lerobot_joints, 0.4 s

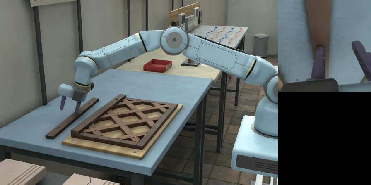R joints -10 64 18 50 -36 60 -97, 780 215 27, 29 8 -95, 91 29 30, 46. Torso joints 477. Base. Camera 76 1297 530, 35 -88 -32, -93 -37 -1
{"j1.pos": -10.2, "j2.pos": 63.9, "j3.pos": 17.6, "j4.pos": 49.5, "j5.pos": -36.3, "j6.pos": 59.8, "j7.pos": -97.3, "grip.pos": 64, "t1.pos": 476.9, "forward.pos": 0.0, "left.pos": 0.0, "turn_left.pos": 0.0}

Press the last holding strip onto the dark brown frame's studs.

{"j1.pos": -10.2, "j2.pos": 64.2, "j3.pos": 17.3, "j4.pos": 48.2, "j5.pos": -36.8, "j6.pos": 67.5, "j7.pos": -101.2, "grip.pos": 64, "t1.pos": 476.7, "forward.pos": 0.0, "left.pos": 0.0, "turn_left.pos": 0.0}
